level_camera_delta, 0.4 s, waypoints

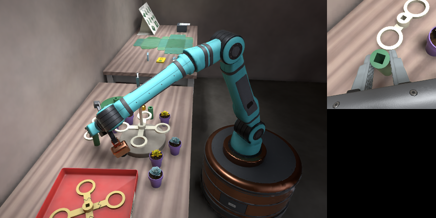R -324 649 798, -53 68 51, 69 0 73, 26. Base. Camera 747, -1 56 83, 100 1 0

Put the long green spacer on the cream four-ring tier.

R568354508499518500494 B500500500
